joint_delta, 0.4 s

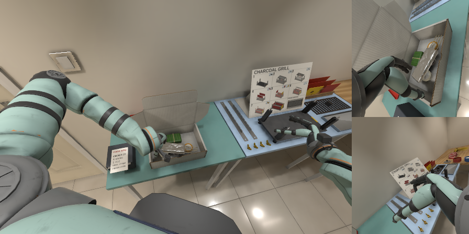R joints 2 54 -10 125 30 -47 124, 475 -274 293, 59 69 -43, 77 -64 2, 81, tips 13 -10 103, 18 89 104, 3 90 105. L joints 71 57 -104 133 54 -90 130, 330 173 140, -11 11 -99, -99 6 11, 62, tips 12 -2 104, 18 -77 105, 3 -76 105. Torso joints 413. Base. Head 16 49. Camera 70 24 692, 63 18 -76, 28 -96 0

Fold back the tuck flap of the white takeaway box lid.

R504499498495501501499500t500500500i500500500m500500500 L501499501496501503497501t500500500i500500500m500500500 B464441630
